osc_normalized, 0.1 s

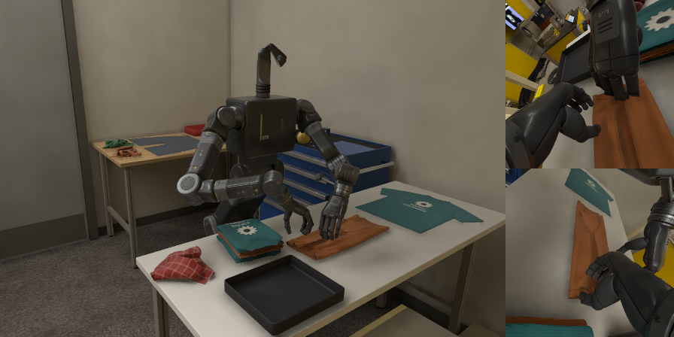R 398 -145 863, -1 -1 -100, 35 94 -1, 37, tips 15 21 124, 21 73 125, 4 73 125, -13 73 122, -28 75 109. L 499 -84 877, -1 2 -100, -33 94 2, 39, tips 15 -20 124, 21 -74 125, 4 -74 125, -13 -75 122, -28 -76 109. Base. Camera 1323 -1035 1482, -77 57 -29, 59 81 2

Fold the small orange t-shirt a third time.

[-0.001, -0.001, -0.004, 0.011, -0.004, 0.055, 0.23, 0.000, 0.000, 0.000, 0.000, 0.000, 0.000, 0.000, 0.000, 0.000, 0.000, 0.000, 0.000, 0.000, 0.000, 0.000, 0.011, -0.052, -0.014, -0.009, -0.004, -0.062, 0.17, 0.000, 0.000, 0.000, 0.000, 0.000, 0.000, 0.000, 0.000, 0.000, 0.000, 0.000, 0.000, 0.000, 0.000, 0.000, 0.000, 0.000, 0.000]
